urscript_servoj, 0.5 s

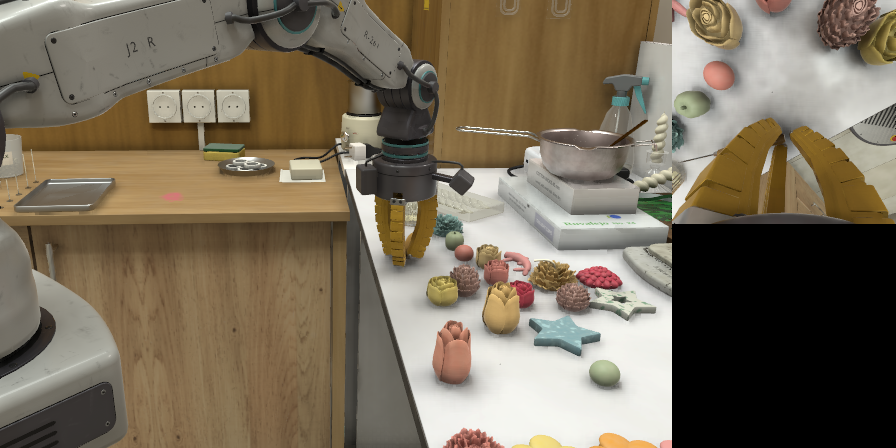R joints 0 70 49 58 -115, 643 0 11, 3 0 -100, -91 -42 -2, 14. Torso joints 431. Camera -61 -494 360, 71 62 -33, 66 -75 1
servoj([0.0016, 1.2296, 0.8635, 1.0203, -2.0077])
rq_move(219)
set_torso([0.431])

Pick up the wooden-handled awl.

servoj([0.0006, 0.8783, 1.4637, 0.4498, -1.5979])
rq_move(225)
